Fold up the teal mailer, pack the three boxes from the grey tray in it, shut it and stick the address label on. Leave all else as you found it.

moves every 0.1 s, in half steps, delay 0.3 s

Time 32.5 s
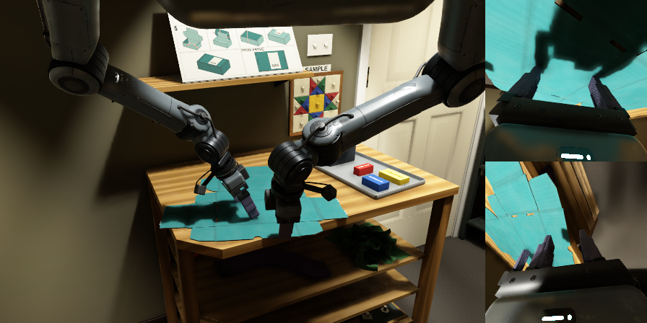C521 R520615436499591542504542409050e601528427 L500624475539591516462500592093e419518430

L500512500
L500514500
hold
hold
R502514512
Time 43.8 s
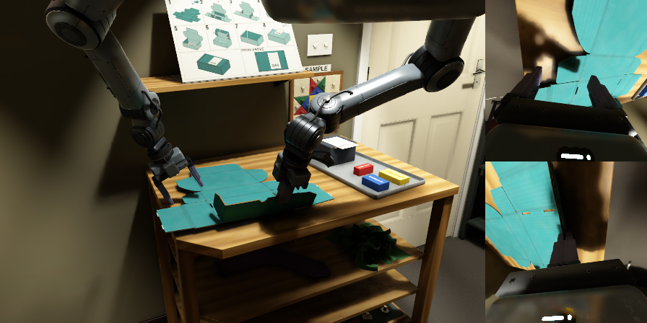C521 R522613465479593530534535413002e613528471 L456618487536592515585461535074e430497426

L515492506
L511484505
L511474505500500502500
L517466506498500502500
R498504498498498500500 L521466507498500502500
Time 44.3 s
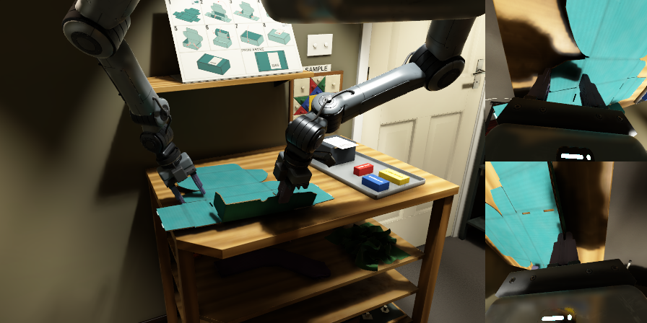C521 R523613465479593530534536413002e613528471 L460621488535592514585462535055e432498427

R495504497498498498500 L528470510498500502500e500472514
R494504497499500496500 L530478510497500505500
R494504497499500496500 L534484513497500506500
R495504497501498496500 L536496513497500506500
R498504498501498494500 L539504517499500504500
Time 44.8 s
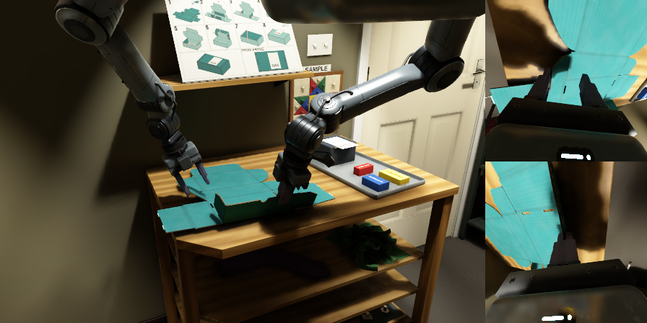C521 R523613465481593530534535413002e613529470 L464613490533593514586464536055e430493429

L539512517497500508500
L540516515495500511500
L541522517495500511500
L530528514496500513500
R500502498 L526532511494500513500
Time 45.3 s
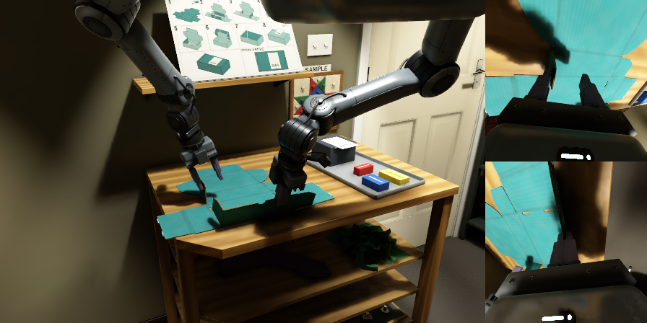C521 R521614465485594532536535413002e609531468 L475613495525596511589472537055e441493437

L519534507494500513500
L513530504497500508500
L506520501499500506500
L499488494
L496454488
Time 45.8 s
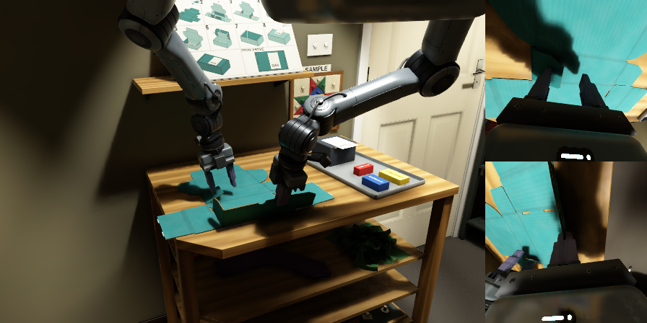C521 R522614465485594532536535414002e609531468 L483621498515599505591484538055e457500442

L488428484
L487422478500500498500
L468436462503500494500
L450460444504500487500e402460447
L434488432506500483500e403476431
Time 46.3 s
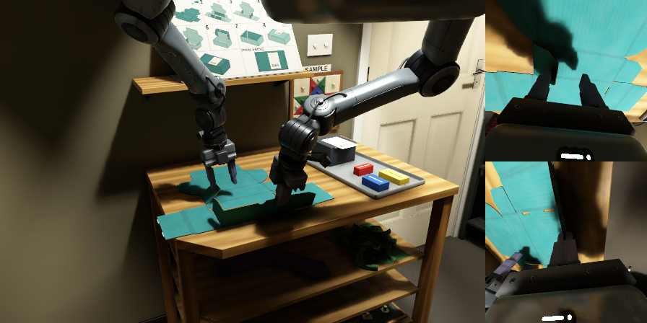C521 R521614464485594532536535414002e609531468 L482611495513599506592486538055e445490441

L430508431507500481500
L425516428507500479500
L426514430507500479500
L426514430507500479500e440514403
L428514429507502479500
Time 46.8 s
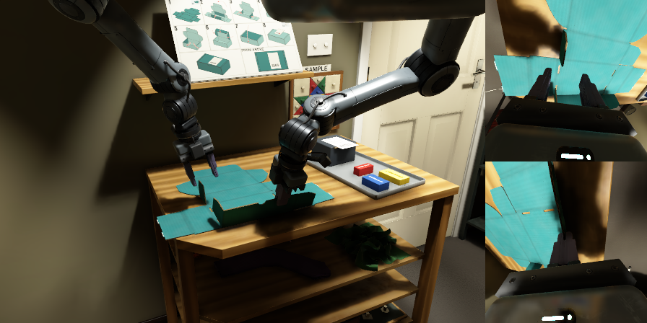C521 R521614464485594532536535414002e609531468 L468605481524597511589474537055e425484427

L428514431507500481500
L431512439508500483500
L446510449506500485500
L461506465505500489500
L479504483
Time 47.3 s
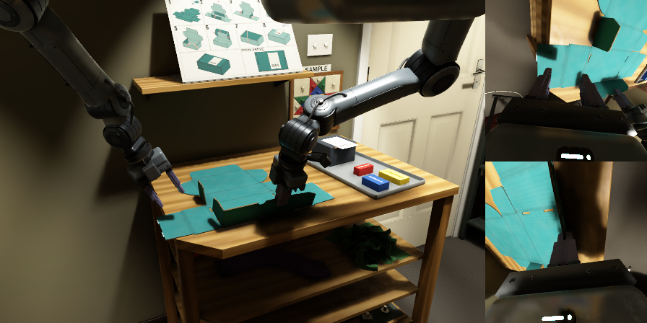C521 R521614464485594532536535414002e609531468 L447608461542589517582455534055e409486403

hold
hold
hold
R502500502499500504500 L517514506498500502500
R504496501495500509500 L532528512497498506500
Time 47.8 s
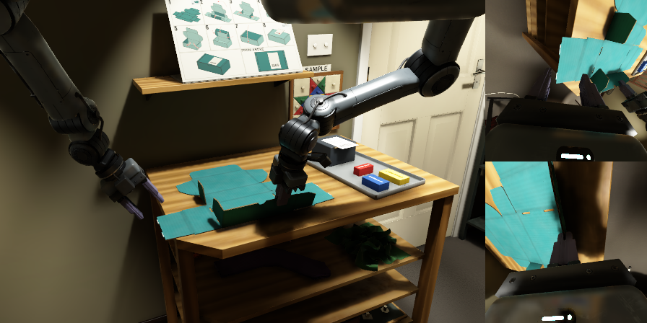C521 R521614464485594532536535414002e609531468 L438610453549585520579447532055e407487395

R506496503493500511500 L536532515497498506500
R504496501493500511500 L530532512499500504500
L521534509
L519532507500500502500
L519518507
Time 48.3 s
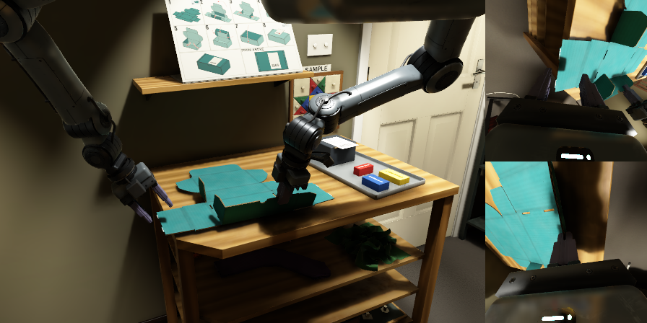C521 R522613465481593530535535413002e612529470 L444615455546587519580450534055e409491398

L519504507
L513492506
L510480503
L508464503
L511452505
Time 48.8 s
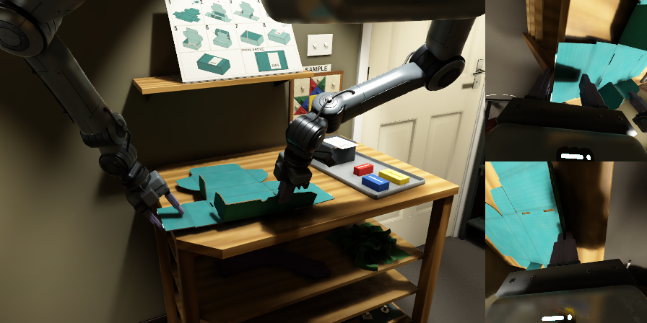C521 R523613465479593530534536413002e613528471 L450621458545588519581452534055e413496402

R496504499496500503500 L515446508e485464496
R496504499498500500500 L521446507e486460500
R495504497498500498500 L526448511498500500500e490468499
R495504497499500496500 L530450512
R495504497499500496500 L536454515499500504500
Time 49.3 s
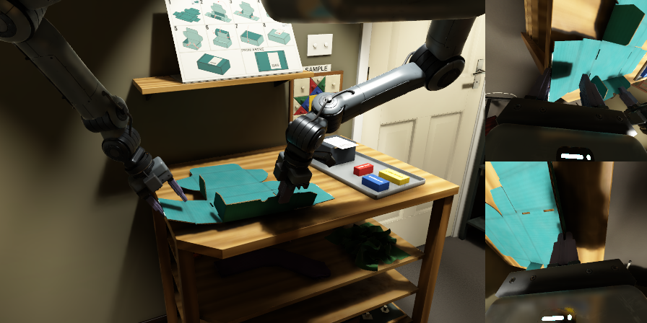C521 R523613465480593530534536413002e613528471 L453609459544588519581452534055e409487401

R498504498499500496500 L541460517497500508500
R498504498501500494500 L547468520495500509500
R498504498501500494500 L549476521495500509500
L554482523495502509500
R500502500 L558486524495502511500
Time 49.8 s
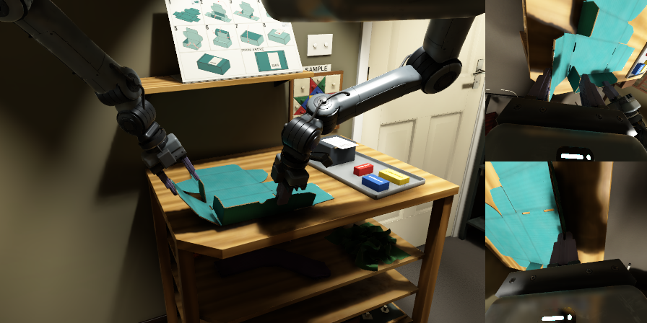C521 R522614465483594531535535413002e611530469 L461597463541590517583456535055e408482402

L560492526496500513500e535498562
L560496526496500513500e541500565
L558502522494500513500e547502564
L547502520495500511500
L513484506497500506500
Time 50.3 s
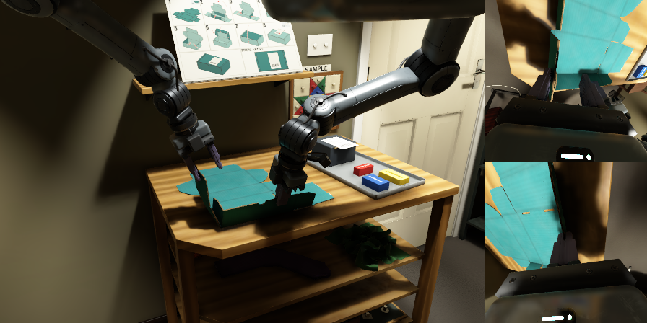C521 R521614464485594532536535413002e609531468 L478593470530594513587467536055e417481419

L484466488498494502500
L486474474502466500500
L507496465504438497500
L522514458504426497500
L529520460504420497500e501544480
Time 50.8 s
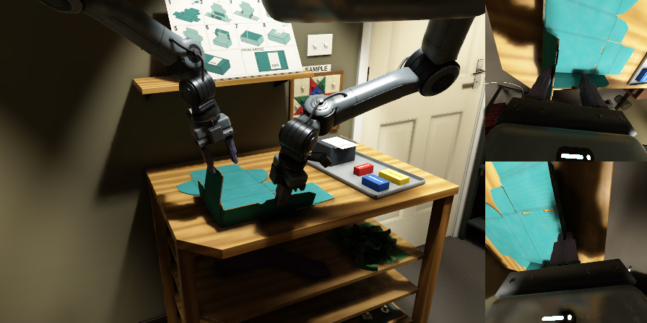C521 R521614465485594532536535414002e609531468 L483589472524597510588474539055e421479424

L530526457504418497500e511550488
L531524459506418499500e520558495
L529522460506418499500e530564500
L527522462506418497500e541568502
L525530462504420497500
